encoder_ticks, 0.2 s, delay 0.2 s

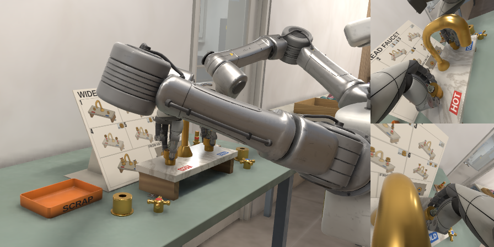R joints 115 48 -94 107 -96 93 -61, 558 -96 112, 0 0 -100, 77 -64 0, 33, tips 15 26 134, 26 75 136, 7 76 136, -11 44 71. L joints 100 69 -86 111 -87 50 -153, 557 107 110, 0 0 -100, -77 64 0, 32, tips 15 -26 134, 26 -74 136, 7 -75 134, -11 -44 70. Torso joints 555. Base. Camera -112 996 428, 56 -80 -21, -81 -58 5
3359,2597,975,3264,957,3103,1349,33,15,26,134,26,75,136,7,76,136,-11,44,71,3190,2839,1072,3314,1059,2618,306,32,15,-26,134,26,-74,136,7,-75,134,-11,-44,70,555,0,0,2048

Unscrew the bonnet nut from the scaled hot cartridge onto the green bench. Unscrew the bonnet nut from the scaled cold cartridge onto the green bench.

3287,2765,1032,3360,891,2788,810,17,16,44,129,24,64,133,7,67,133,-11,44,65,3315,2714,1016,3355,874,2929,1049,17,15,-43,129,24,-62,133,6,-69,133,-10,-43,65,555,0,0,2048
